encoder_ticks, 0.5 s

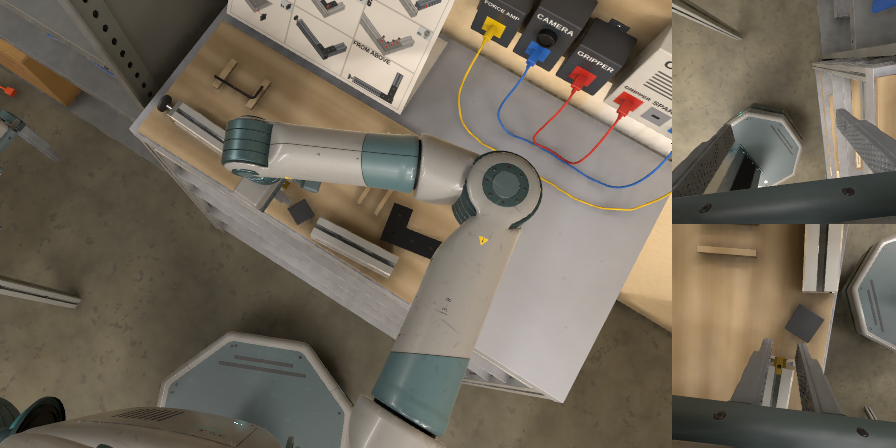R joints 91 22 -91 114 -95 97 29, 528 -65 899, 9 -13 -99, -89 44 -14, 30. L joints 90 64 -62 131 -71 111 -45, 422 331 1040, 0 0 -100, 91 -42 0, 128. Torso joints 639. Base. Camera 240 -182 1867, 24 2 -97, 15 -99 1
3083,2298,1014,3348,970,3153,2374,30,3072,2776,1346,3534,1243,3312,1538,128,639,0,0,2048

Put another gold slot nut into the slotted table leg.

3150,2224,878,3513,782,3190,2614,30,3075,2776,1344,3533,1245,3312,1537,128,638,0,0,2048
